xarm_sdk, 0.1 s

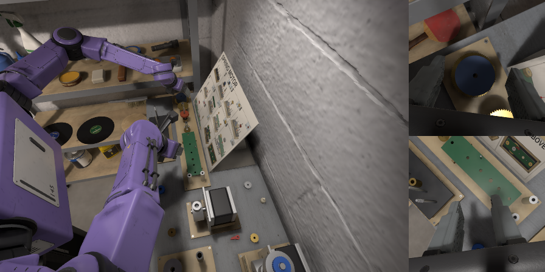R 457 -39 170, 40 30 -87, 60 -80 0, 36. L 640 329 70, 40 30 -86, 60 -80 0, 78. Base. Camera 374 -417 721, 29 54 -79, 87 -49 -2
right.set_servo_cartesian([457.4, -38.7, 170.2, -179.7, -30.0, 36.5])
right.set_gripper_position(326)
left.set_servo_cartesian([640.5, 329.5, 69.8, -179.9, -30.1, 36.7])
left.set_gripper_position(705)
base.move(0.0, 0.0, 0.0)

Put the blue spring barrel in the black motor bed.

right.set_servo_cartesian([457.3, -38.5, 170.2, -179.7, -30.0, 36.5])
left.set_servo_cartesian([639.6, 329.3, 59.6, -179.9, -30.3, 36.7])
